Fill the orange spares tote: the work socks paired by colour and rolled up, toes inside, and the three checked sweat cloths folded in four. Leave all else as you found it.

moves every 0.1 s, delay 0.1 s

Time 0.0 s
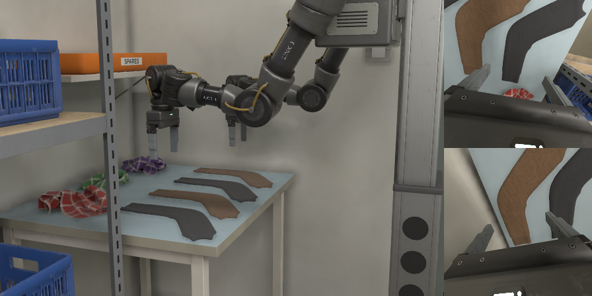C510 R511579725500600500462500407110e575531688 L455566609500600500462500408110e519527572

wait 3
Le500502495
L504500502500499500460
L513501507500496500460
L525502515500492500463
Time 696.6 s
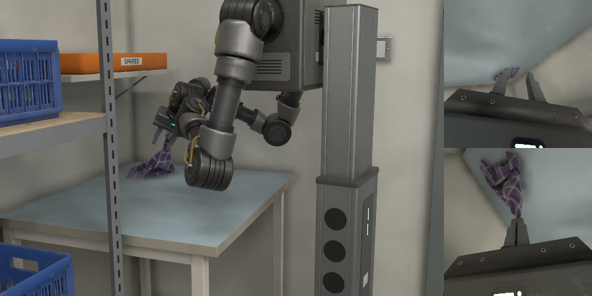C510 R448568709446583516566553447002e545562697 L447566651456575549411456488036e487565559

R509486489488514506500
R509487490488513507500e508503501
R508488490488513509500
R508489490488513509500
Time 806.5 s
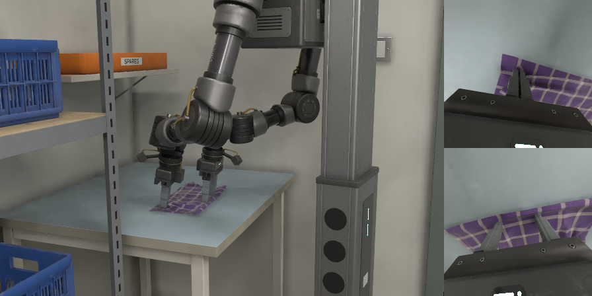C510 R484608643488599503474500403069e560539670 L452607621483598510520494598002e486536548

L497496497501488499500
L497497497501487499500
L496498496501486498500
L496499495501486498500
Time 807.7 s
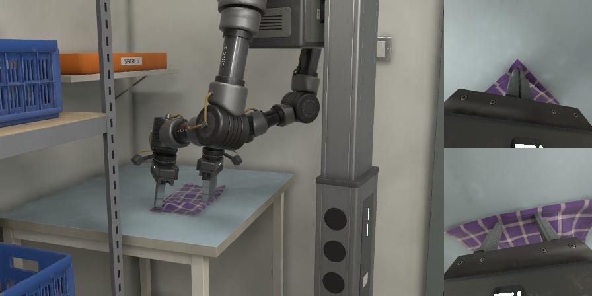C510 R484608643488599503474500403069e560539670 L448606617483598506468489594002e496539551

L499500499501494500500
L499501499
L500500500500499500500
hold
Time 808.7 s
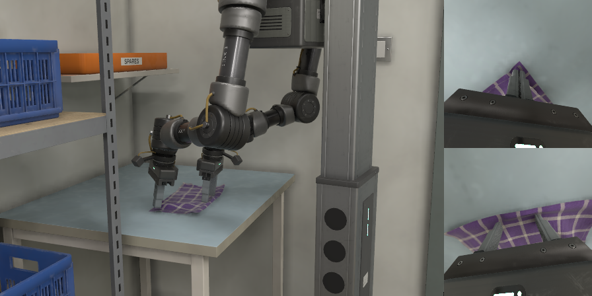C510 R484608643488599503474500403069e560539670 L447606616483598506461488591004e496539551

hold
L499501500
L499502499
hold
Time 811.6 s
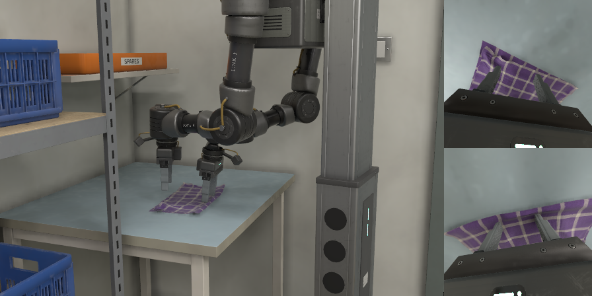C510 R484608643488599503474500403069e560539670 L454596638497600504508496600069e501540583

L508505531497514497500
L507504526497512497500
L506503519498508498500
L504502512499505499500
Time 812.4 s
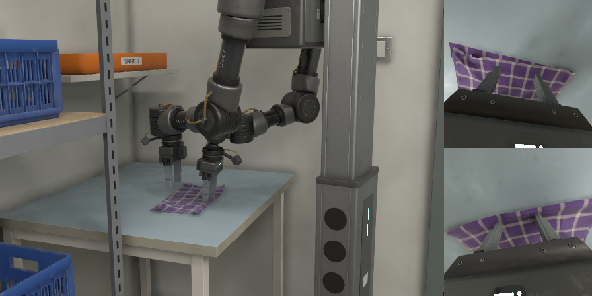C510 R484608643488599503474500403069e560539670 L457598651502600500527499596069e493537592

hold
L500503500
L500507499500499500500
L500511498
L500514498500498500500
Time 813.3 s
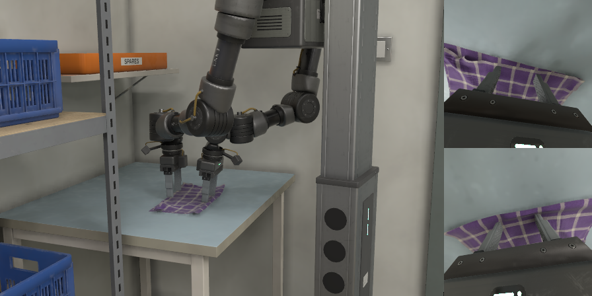C510 R484608643488599503474500403069e560539670 L457606650502600500524500597069e488537587

L499506501
L500504500
hold
hold
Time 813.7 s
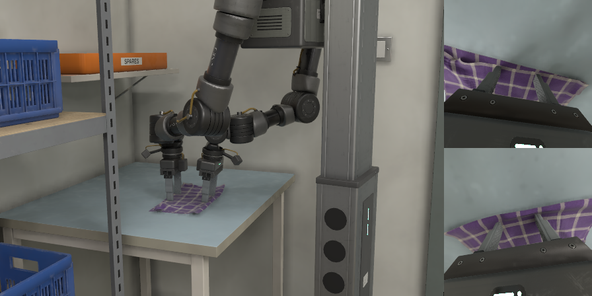C510 R484608643488599503474500403069e560539670 L457609650502600500523500597069e486536586

hold
R501502501500500499497 L500501500500500500497
hold
R501502501501500499497
hold
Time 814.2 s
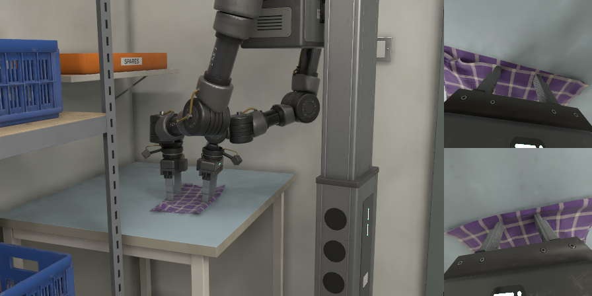C510 R484608643488599503474500403063e560539670 L457609650502600500523500597066e485536586

R500502501501501500497 L500501500500500500497
hold
R501502500500500500497 L500501500500500500497
hold
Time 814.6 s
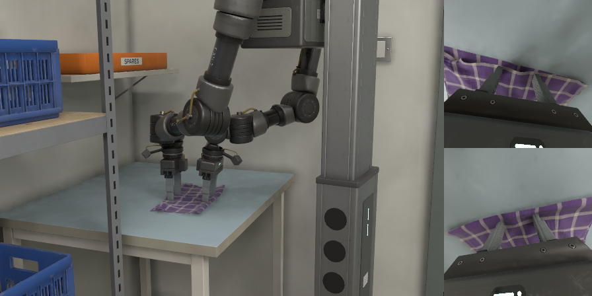C510 R484608643488599503474500403057e560539670 L457609650501600500523500597061e485536586

R501502501500500500497 L500501499500500500497
hold
R500502501501500500497 L500501499500500500497
hold
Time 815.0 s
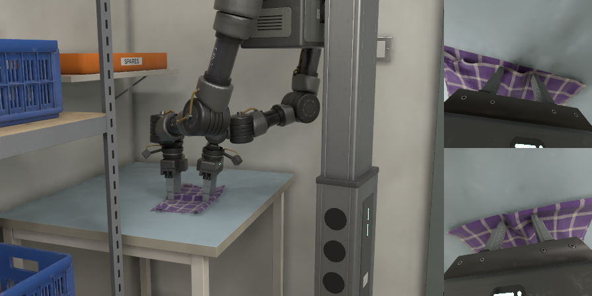C510 R484608643488599503474500403052e560539670 L457609650501600500523500597055e485536586

R500502501501500499497 L500501500500500499497
hold
R501502501500500500497 L500501500500500500497
R501502501500500500500
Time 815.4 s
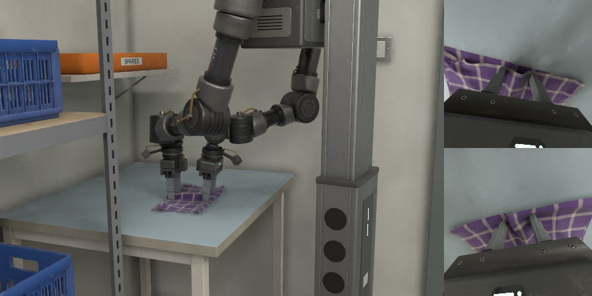C510 R484608643488599504474501403046e559539670 L457609650502600500523500597049e486536586

R501502501500500500497 L500501500500500500497
hold
R500502501501500500497 L500501500500501500497
hold
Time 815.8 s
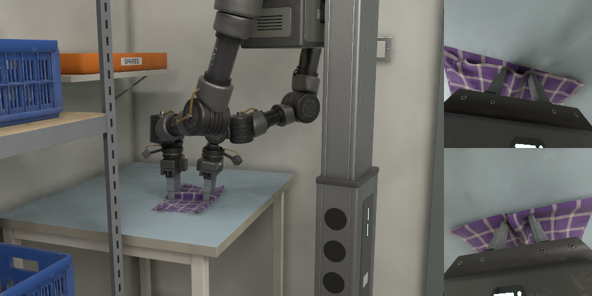C510 R484608643488599503474500403041e560539670 L457609650501600500523500597044e485536586

R500502501500500499497 L500501499500500500497
hold
R501502501500501500497 L500501499500500499497
L500501500
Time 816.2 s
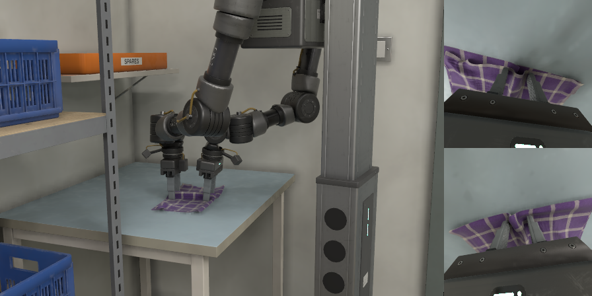C510 R484608643488599503474500403035e560539670 L457609650501600500523500597038e485536586

R501502501501500500497 L500501500500500500497
hold
R500502501500500499497 L500501500500500500497
hold
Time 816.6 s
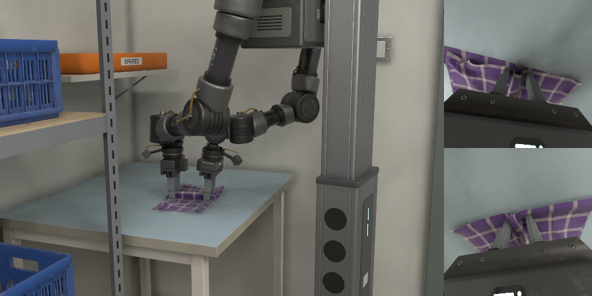C510 R484608643488599504474500403030e560539670 L457609650501600500523500597032e485536586

R500502501500500500497 L500501500500500500497
hold
R501502501501500500497 L500501499500500500497
hold
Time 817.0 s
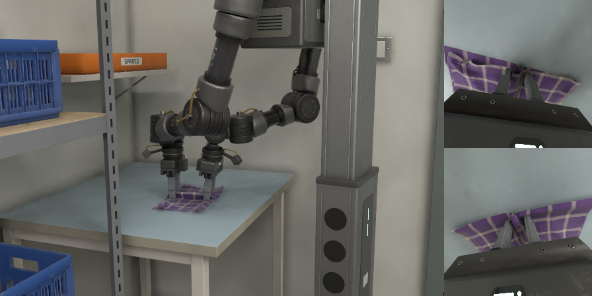C510 R484608643488599503474500403024e560539670 L457609650501600500523500597026e485536586

R501502501500500500497 L500501500500500499497
hold
R501502500500500500497 L500501500500500500497
hold
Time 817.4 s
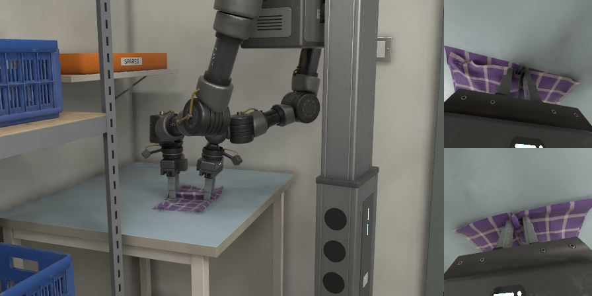C510 R484608643488599503474500403019e560539670 L457609650502600500523499597021e485536586

R500502501501500499497 L500501499500500500497
hold
R500502501500500500497 L500501500500500500497
hold
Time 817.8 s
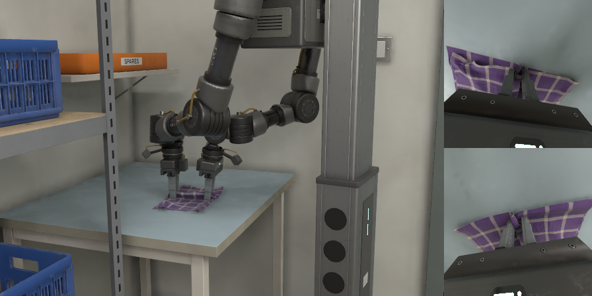C510 R484608643488599504474501403014e560539670 L457609650501600500523499597015e486536586

R501502501500500500497 L500501500500500500497
hold
R501502501500501499497 L500501499500500499497
hold
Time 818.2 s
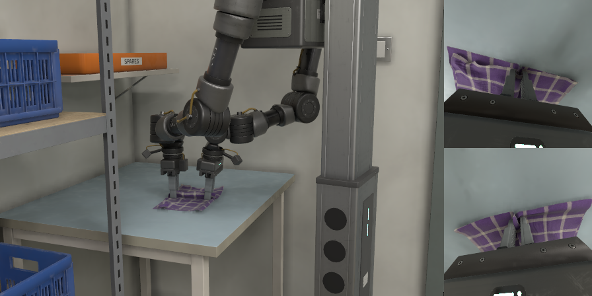C510 R484608643488599503474500403010e560539670 L457609650502600501523499597011e486536586

L500501500500500500497
R500502500501500500500
hold
hold
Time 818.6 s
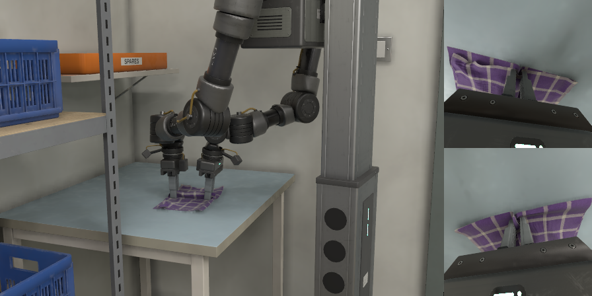C510 R484608643488599504474501404010e560539670 L457609650501600501523499597010e486536586

R501502501
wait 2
R501500501500498500495 L500499500500500500495
R501499501500497500495 L499498499
R500499500500497500495
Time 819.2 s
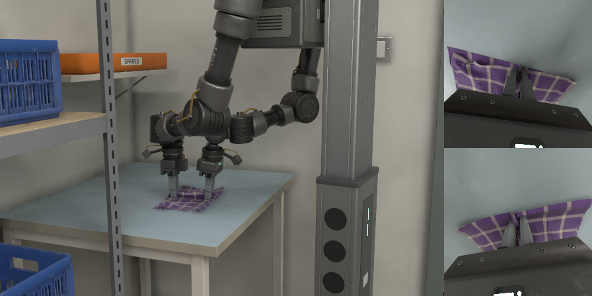C510 R484608643488599504475501403008e560539670 L457608650501600501523499597009e486537586

L500499500
R500500500
hold
hold
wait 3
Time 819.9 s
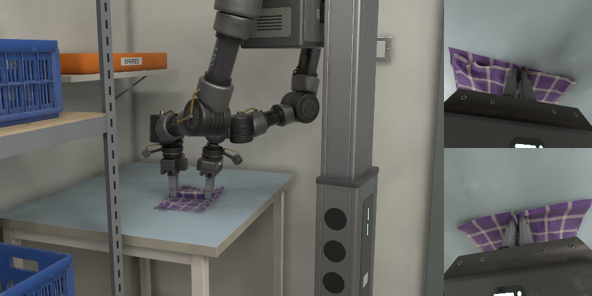C510 R484608643488599504477501403008e560539671 L457608650501600501523499597009e486537586

hold
R500500500500500500516 L500500500500500500515
hold
R500499500
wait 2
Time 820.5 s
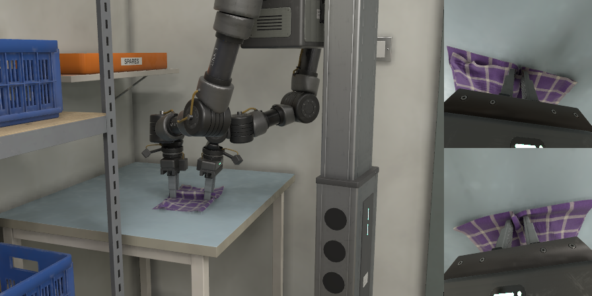C510 R484608643488599504477501403024e560539671 L457608650501600501523499597024e486537586

L500499500
hold
R500500499
L500500499
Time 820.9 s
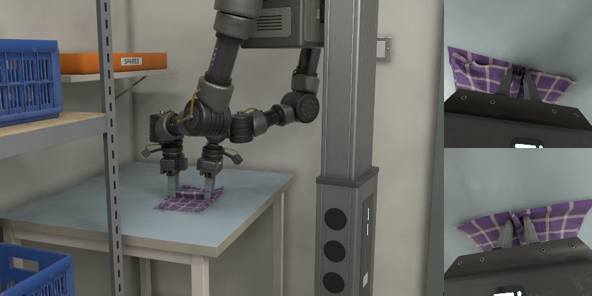C510 R484608643488599504477501403024e560539671 L457608650501600501523499597024e486537586

hold
R500499500 L500499499
hold
hold
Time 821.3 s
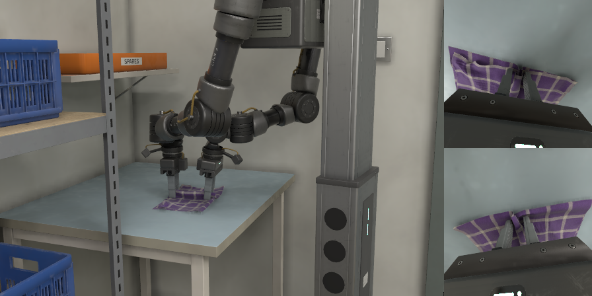C510 R484607643488599504477501403024e560539671 L457608649501600501523499597024e486537586

hold
R500500499 L500500499
R500500498
R499501498 L499501498
R499501498 L499501498
R500501499
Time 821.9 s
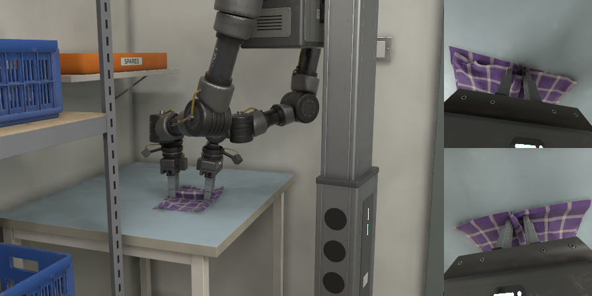C510 R484608643488599504477501403024e559539670 L457608649501600501523499597024e486537585

R500502499e499500503 L500502500
L500503500
R500502500
L500501500
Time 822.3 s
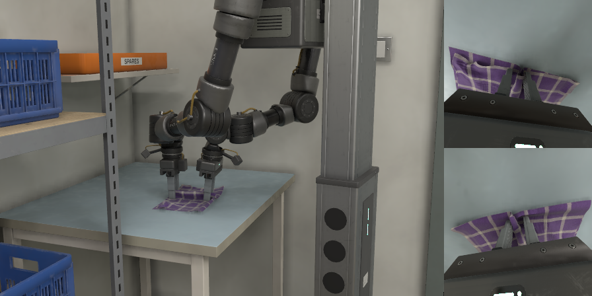C510 R484608642488599504477501403024e559539671 L457609649501600501523499597024e486537585

hold
hold
R500502501500500500497 L500501500500500500497
hold
hold
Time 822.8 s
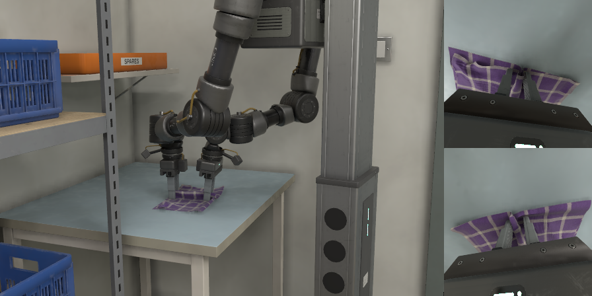C510 R484608642488599503477500403022e559539671 L457609649501600501523499597024e486537585

R501502500500500499497 L500501500500500499497
hold
R501502501500500500497 L500501500500500500497
hold
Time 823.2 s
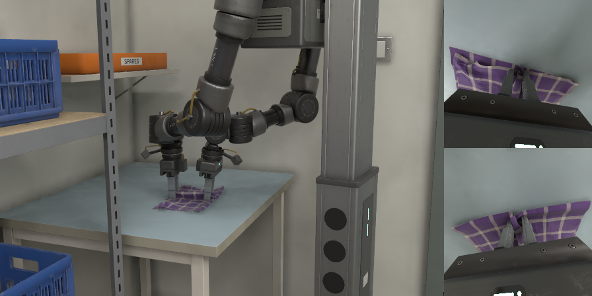C510 R484608642488599503477500403015e559539671 L457609649502600500523499597016e486537585

R501502501500500500497 L500501500500500500497
hold
R500502501500500499497 L500501500500500500497
hold
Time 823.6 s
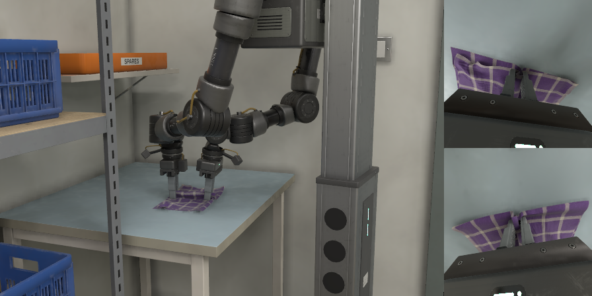C510 R484608642488599503477500403011e559539671 L457609649501600500523499597011e486537585

R500502500501500500497 L500501500500500500497
hold
hold
R501502501
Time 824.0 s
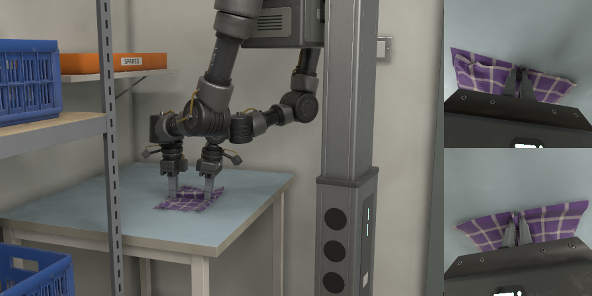C510 R484608642488599504477501403008e559539671 L457609649501600500523499597010e486537585

R501502501500500500497
hold
hold
R501501501 L500499500500500500495
R501499501 L500498500
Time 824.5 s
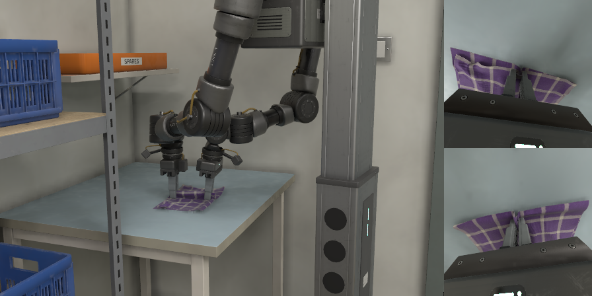C510 R484608642488599504477501403005e559539671 L457609649501600500523499597010e486537585

R501499501500500499490
hold
hold
hold
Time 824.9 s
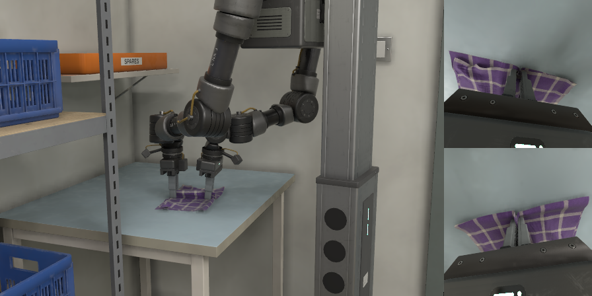C510 R484608643489599504477501403004e559539671 L457608649501600501523499597009e486537585

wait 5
L500500500500500500516
L500499501
hold
hold
L500500500
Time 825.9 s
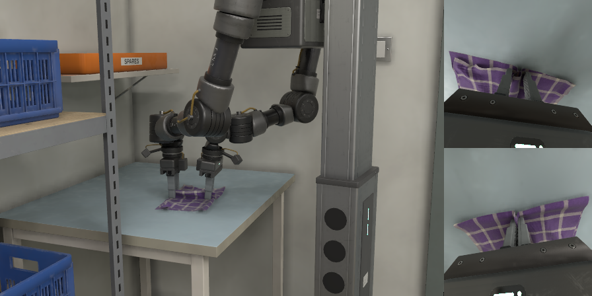C510 R484608643489599504477501403004e559539671 L457608649501600501523499597025e486537585

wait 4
L500499500
hold
hold
hold
L501500502
hold
L501500503
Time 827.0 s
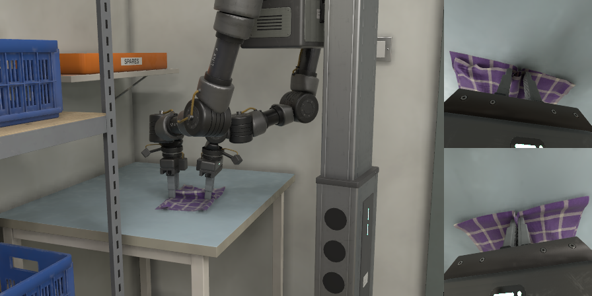C510 R484608643489599504477501403004e559539671 L457608649501600500523499597025e486537586

hold
L500501502
L500502501
L500503500
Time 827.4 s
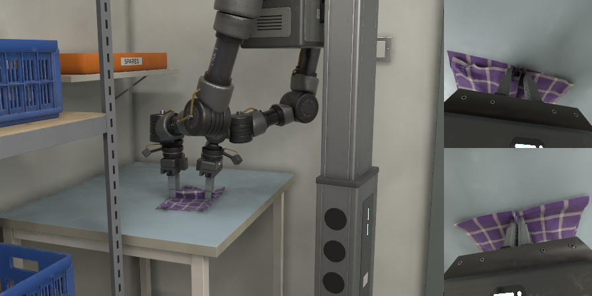C510 R484608643489599504477501403004e559539671 L457608650501600501523499597025e486536586

L500503500
hold
hold
hold
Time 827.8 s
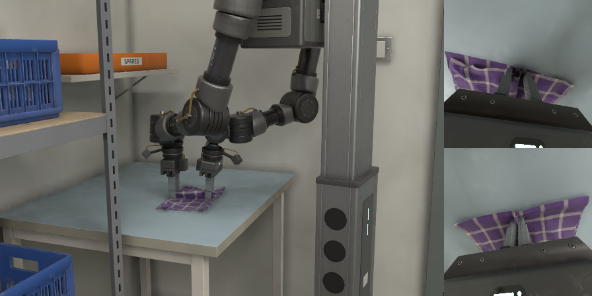C510 R484608643489599504477501403004e559539671 L457609650501600500523499597025e485536586

L500501500500500500497
hold
L500501499500500500497
hold
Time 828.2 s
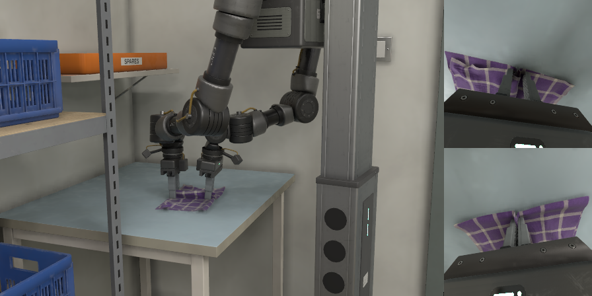C510 R484608642489599504477501403004e559539671 L457609650501600500523499597019e485536586

L500501500500500499497
hold
L500501500500500500497
hold
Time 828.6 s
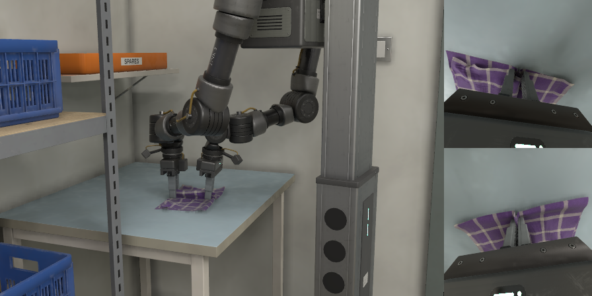C510 R484608642489599504477501403004e559539671 L457609650502600500523499597014e485536586

L501501499500500500497
hold
L500501500500500500497
L500501500
